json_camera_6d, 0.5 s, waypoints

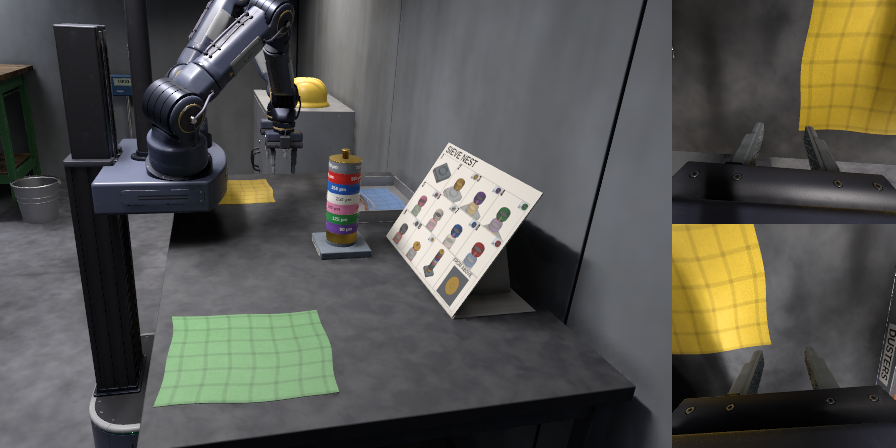R -166 -172 1627, -5 93 37, 97 -4 22, 49. L -206 -242 1795, -5 93 37, -97 3 -22, 49. Base. Camera 552, 5 -93 -37
{"right": {"position": [-0.166, -0.172, 1.627], "rotation": [-0.220, -0.367, 0.904, 0.974, -0.036, 0.223], "gripper": 0.049}, "left": {"position": [-0.206, -0.242, 1.795], "rotation": [0.220, 0.373, -0.902, -0.974, 0.033, -0.224], "gripper": 0.049}, "base": [0.000, 0.000, 0.000]}

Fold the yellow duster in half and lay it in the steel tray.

{"right": {"position": [-0.166, -0.172, 1.628], "rotation": [-0.220, -0.366, 0.904, 0.974, -0.037, 0.223], "gripper": 0.049}, "left": {"position": [-0.206, -0.241, 1.795], "rotation": [0.220, 0.372, -0.901, -0.974, 0.036, -0.223], "gripper": 0.049}, "base": [-0.033, 0.000, 0.000]}
